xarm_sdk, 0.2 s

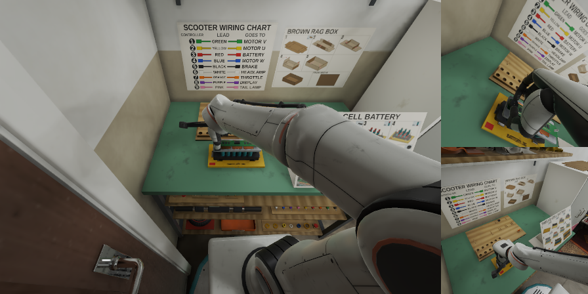R 521 140 95, 1 0 -100, 100 -9 1, 7, tips 22 47 154, 26 87 156, 9 64 89, -15 61 80, -31 59 72. Base. Camera 19 153 635, 66 -4 -75, -5 -100 0
arm.set_servo_cartesian([521.5, 140.5, 95.3, 179.3, -0.3, 85.0])
arm.set_gripper_position(45)
arm.move_thumb(22.4, 47.0, 154.1)
arm.move_index(25.9, 86.7, 155.7)
arm.move_middle(8.8, 64.3, 89.2)
arm.move_ring(-14.6, 61.0, 79.7)
arm.move_little(-31.1, 59.0, 72.1)
base.move(0.0, 0.0, 0.0)

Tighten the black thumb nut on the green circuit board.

arm.set_servo_cartesian([521.7, 140.8, 94.8, 179.2, 0.3, 71.0])
arm.set_gripper_position(0)
arm.move_thumb(28.0, 64.0, 146.0)
arm.move_index(28.4, 70.2, 147.3)
arm.move_middle(8.8, 64.4, 89.2)
arm.move_ring(-14.9, 61.4, 79.5)
arm.move_little(-30.1, 58.3, 72.9)
base.move(0.1, 0.2, 0.0)
